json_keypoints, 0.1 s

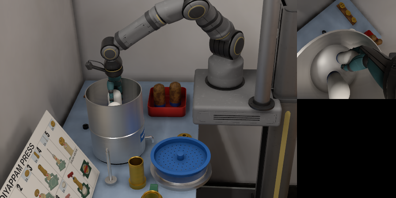R 466 156 936, 8 48 -87, -14 -86 -49, 52, tips 12 35 104, 19 99 100, 3 99 105. Base. Camera 142 1476 1780, 12 -84 -53, -99 -11 -5
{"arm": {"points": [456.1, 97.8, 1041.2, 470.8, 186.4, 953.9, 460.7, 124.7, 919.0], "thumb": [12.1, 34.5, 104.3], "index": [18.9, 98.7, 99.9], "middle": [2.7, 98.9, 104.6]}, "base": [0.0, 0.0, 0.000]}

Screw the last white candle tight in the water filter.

{"arm": {"points": [443.5, 102.6, 1041.2, 486.6, 174.6, 950.9, 461.4, 132.5, 922.9], "thumb": [12.7, 56.2, 95.2], "index": [17.6, 91.0, 103.6], "middle": [3.1, 88.1, 107.4]}, "base": [-0.2, 0.2, 0.000]}
